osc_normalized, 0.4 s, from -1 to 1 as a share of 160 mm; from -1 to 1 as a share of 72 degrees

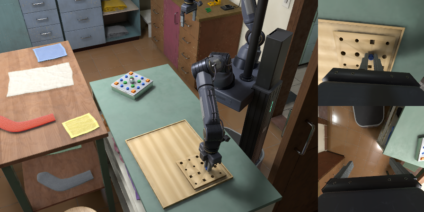R 445 -1 309, 0 0 -100, 0 100 0, 110. L -239 699 38, 1 0 -100, -93 36 -1, 15. Base. Camera -691 1522 1157, 52 -57 -64, -74 -67 -1

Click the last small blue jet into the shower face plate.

[0.000, 0.000, 0.000, 0.000, 0.000, 0.000, -1.00, 0.005, -0.002, 0.045, 0.000, 0.000, 0.000, 0.99, 0.000, 0.000, 0.000]
